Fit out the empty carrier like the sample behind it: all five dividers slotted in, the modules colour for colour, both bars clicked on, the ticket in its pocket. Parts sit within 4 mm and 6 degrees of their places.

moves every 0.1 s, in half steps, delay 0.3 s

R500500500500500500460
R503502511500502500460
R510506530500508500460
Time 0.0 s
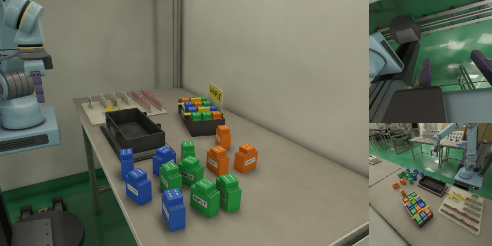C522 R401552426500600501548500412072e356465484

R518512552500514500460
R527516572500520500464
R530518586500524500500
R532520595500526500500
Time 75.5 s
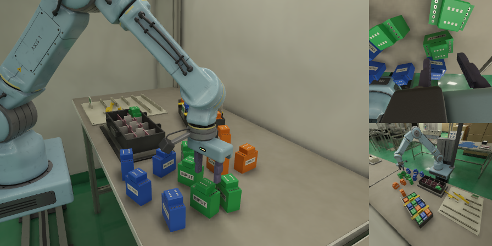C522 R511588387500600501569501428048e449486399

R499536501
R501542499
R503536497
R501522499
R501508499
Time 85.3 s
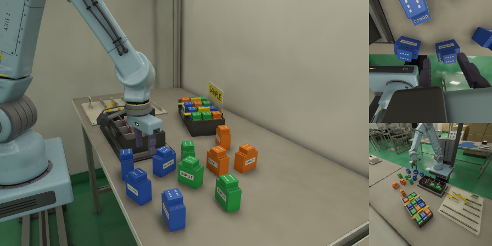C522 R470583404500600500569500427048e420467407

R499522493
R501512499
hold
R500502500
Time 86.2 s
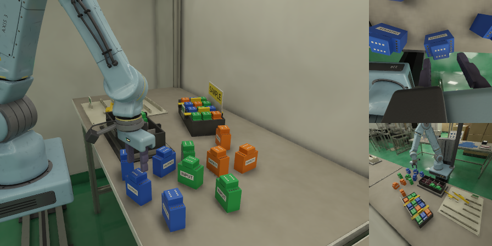C522 R467588397500600500570500428048e423469403

R501542496500498500500
R501536496
R503522497
hold
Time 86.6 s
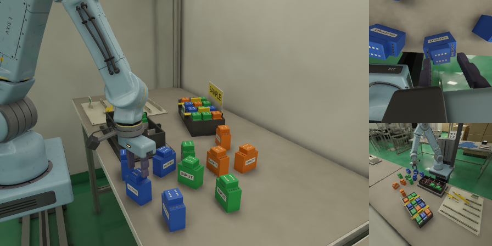C522 R468594397500600500571500429048e428472402

R500500500
R500500500500500500479
hold
hold
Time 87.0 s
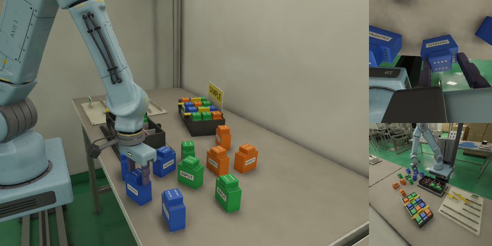C522 R468597396500600500571500429048e431473401

hold
hold
hold
hold
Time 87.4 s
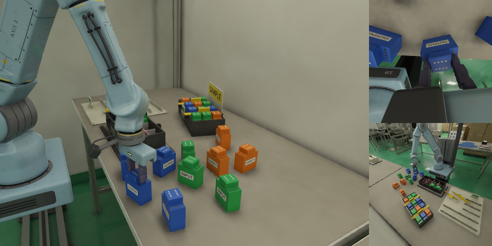C522 R468597396500600500571500429035e431473401

hold
R500482500
R500460500
R500438500
R500420500
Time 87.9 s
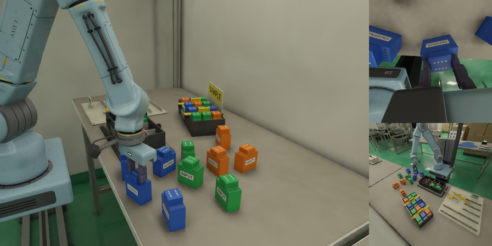C522 R468596396500600500571500429035e430473401

R499406504
R499406516500502500500
R499426547500504500500
R497450576500506500500
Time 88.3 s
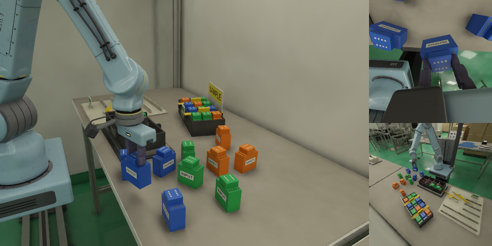C522 R468579397500600500571500429035e415466404

R497476593500508500500
R496494598500510500500
R496500603500510500500
R494500602501510501500
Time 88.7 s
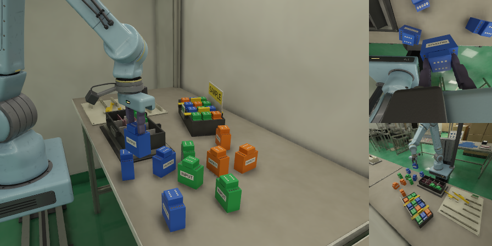C522 R467567411500600500567500426035e405463410

R494500602501510501500
R494500602500508500500
R496500603500508500500
R496500600501510499500
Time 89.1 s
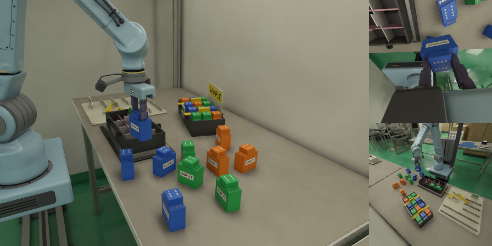C522 R466567434500600500561500421035e406463415

R496500603501510499500
R496498603500510500500
R496500603500508500500
R494500599500508500500
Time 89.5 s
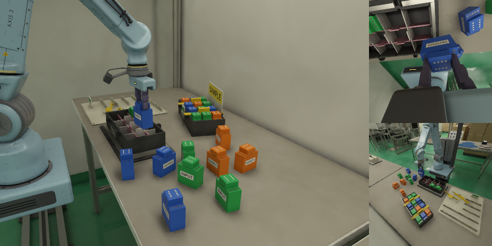C522 R464567457500600500556500417035e411465422

R494504588500508500500
R497510571503506500500
R499518544503504500500
R500524520500502500500
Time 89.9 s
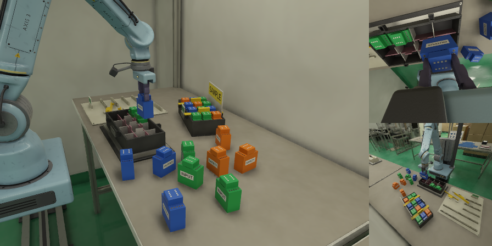C522 R463568478500600499550499413035e417468431

R500520506
R500510500
hold
R500502500
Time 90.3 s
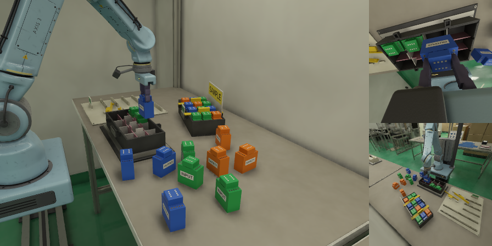C522 R463572485500600500548500412035e420471436

hold
hold
hold
R500512500
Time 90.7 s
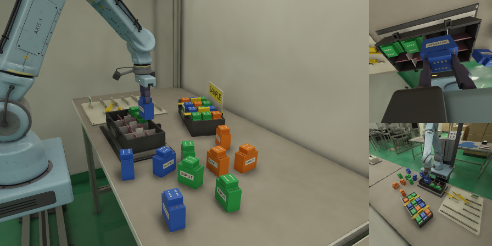C522 R462573484500600500548500413035e421471436

R499524499501500499500
R497532500
R497532500
R500536500
R500542500
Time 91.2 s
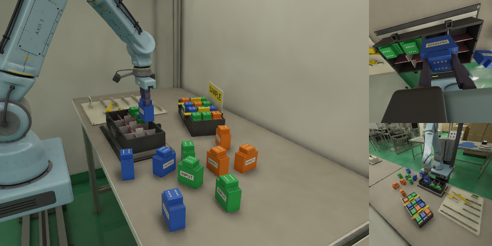C522 R462577484500600500548500413035e423472437

R500548500
R500548500
R500542500
R500532500
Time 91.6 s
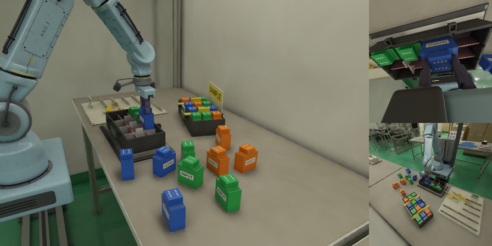C522 R462585484500600500548500413035e427476441

R500518500
R500508500
hold
hold
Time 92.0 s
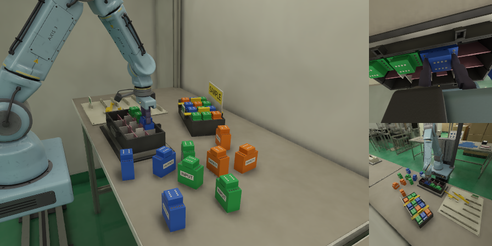C522 R462594484500600500548500412035e431479444

R500500500
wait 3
R500500500500500500510
R500500500500500500507
hold
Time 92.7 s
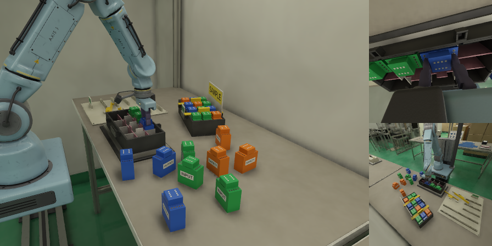C522 R462594484500600500548500412035e431479444

hold
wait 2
R499486501
R500468503
R506452497
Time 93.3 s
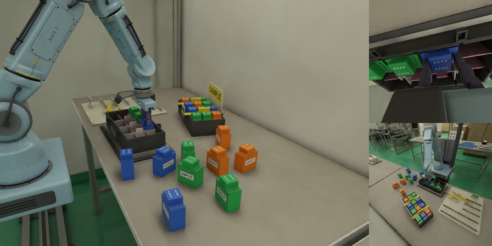C522 R462594484500600500548500412042e431479444

R514446486501500501506
R534462469
R557484452500498500500
R571498441
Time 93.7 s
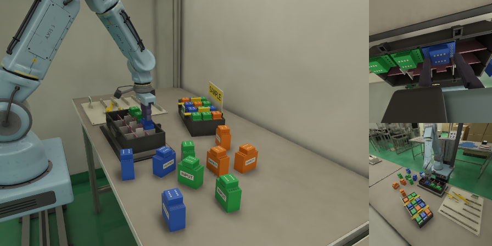C522 R463586484500600500548500413042e427475439

R579500432499498501500
R581500428500498500500
R584502428499498499500
R582500429499498499500
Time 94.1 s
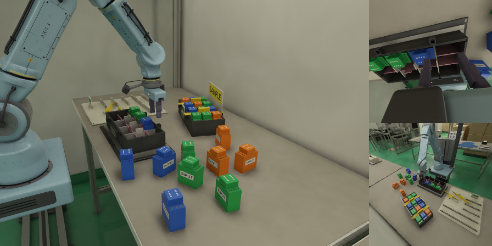C522 R476583473500600501549501413048e432476433

R582500429500498500500
R584500428500498500500
R582500429499498499500
R582500429499498499500
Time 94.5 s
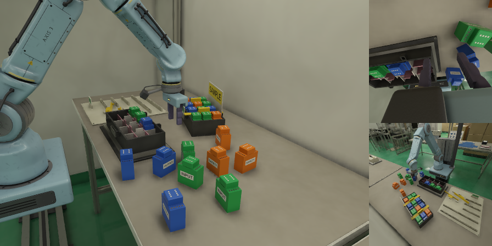C522 R495583457500600500551500414048e441480425

R579500429500498500500
R572502436500498500500
R561508448
R537520469
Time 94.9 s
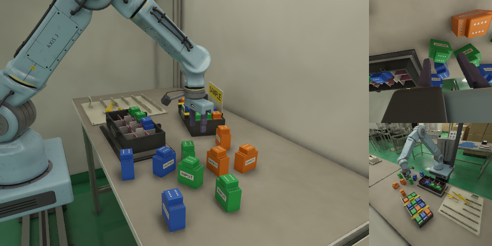C522 R513583442500600500553500415048e450486418

R518528484
R507522496
R501510501
R499504501500498500500
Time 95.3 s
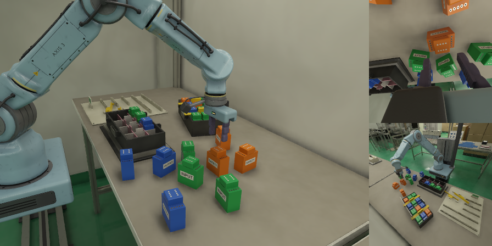C522 R524586432500600500553500415048e457493414

hold
hold
hold
hold
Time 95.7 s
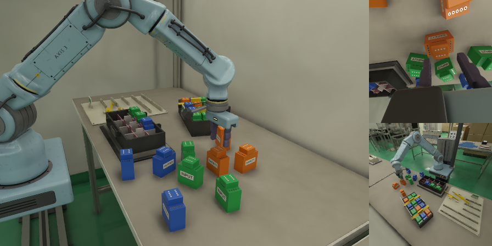C522 R525588432500600500554500416048e458493414

R501520499500502500500
R500538497
R500542497
R501534496
R501522496
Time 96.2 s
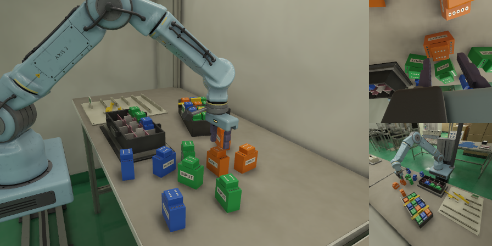C522 R525592432500600500553500415048e459495414

R501510499
hold
R500500500500500500479
R500500500
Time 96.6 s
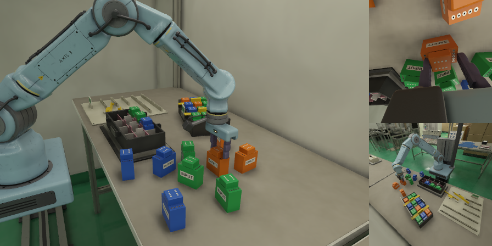C522 R525597431500600500553500415048e461498414

Re500500492
hold
hold
hold
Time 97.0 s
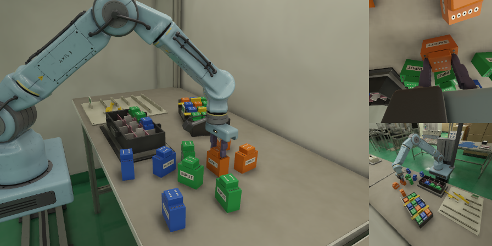C522 R525597431500600500553500415035e462498414

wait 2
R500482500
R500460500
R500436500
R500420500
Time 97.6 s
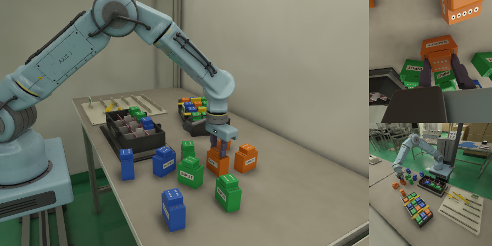C522 R525597431499600500553500415035e461497413

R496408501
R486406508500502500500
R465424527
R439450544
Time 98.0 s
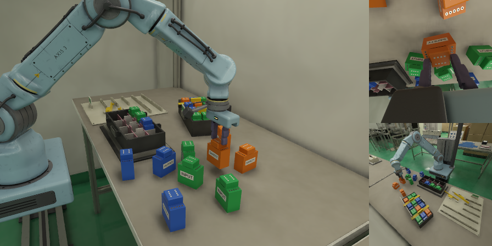C522 R525582431500600500553500415036e455490413

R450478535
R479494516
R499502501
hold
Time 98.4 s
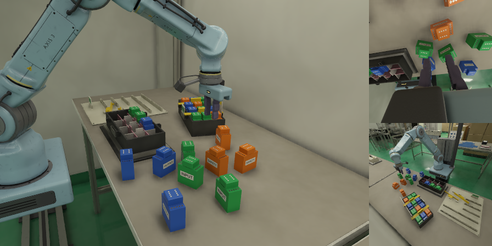C522 R516567438500600500553500415027e444481416

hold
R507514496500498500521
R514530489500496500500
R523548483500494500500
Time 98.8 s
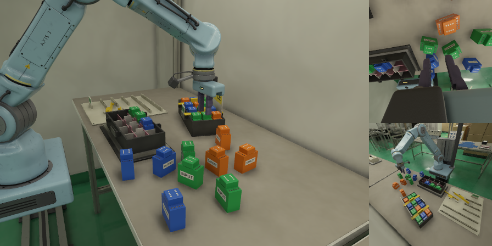C522 R514567438500600500552500415027e444481416

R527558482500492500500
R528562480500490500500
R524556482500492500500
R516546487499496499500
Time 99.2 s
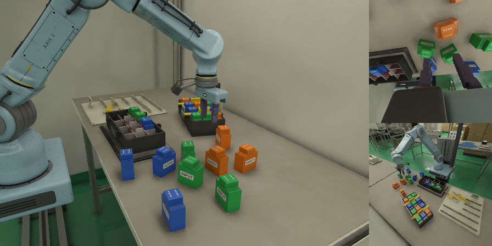C522 R518575436500600500556500417048e450486415

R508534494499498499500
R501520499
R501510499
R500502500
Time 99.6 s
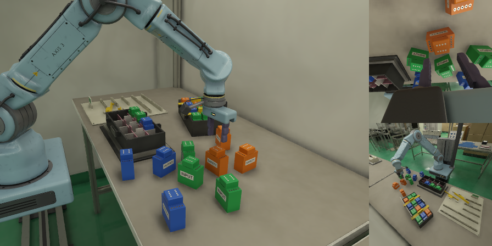C522 R523587433500600500560500420048e456492414

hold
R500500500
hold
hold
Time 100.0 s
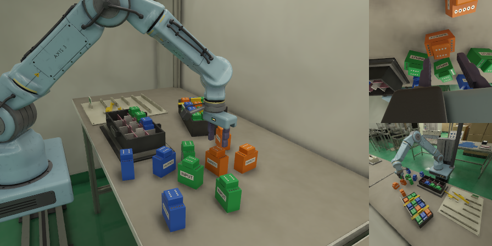C522 R523589432500600500560500420048e457493414

R503518497
R506536497503500500500
R506542497
R504534496500500500500
R500520497
R501508499
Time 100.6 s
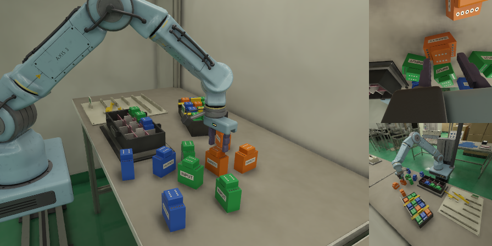C522 R524595432500600501560501420048e460496413

hold
R500500500
R500500500500500500479
hold
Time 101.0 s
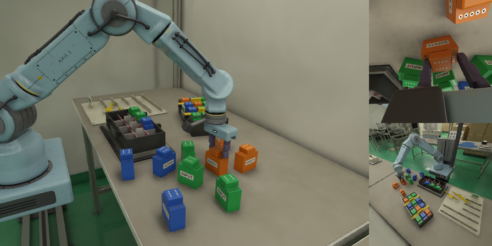C522 R524597432500600500560500420048e461497413

hold
hold
hold
hold
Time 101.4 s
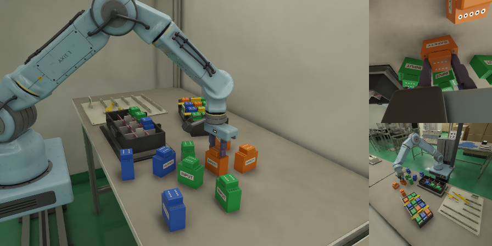C522 R524597432500600500560500420035e461497413

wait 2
R500482500
R500462500
R499438499
R497420500
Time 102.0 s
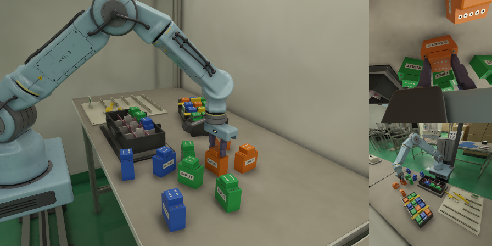C522 R524597432500600500560500420035e460496413

R494406503500500500490
R489406508
R466426525500502500500
R442446544500504500500
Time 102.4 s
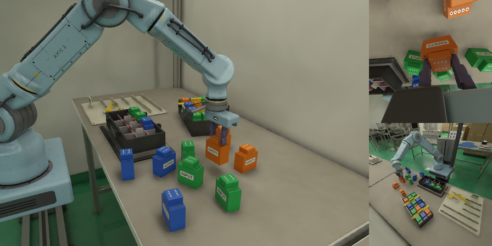C522 R524582431500600500560500420035e454489413

R425472555500506500500
R421492559500506500500
R419500558501506501500
R416500561501506501500
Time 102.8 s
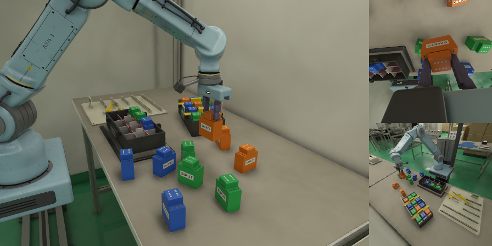C522 R514567438500600500558500418035e442479417

R419500558500506500500
R418500559499506501500
R418500559499504501500
R424500556500504500500
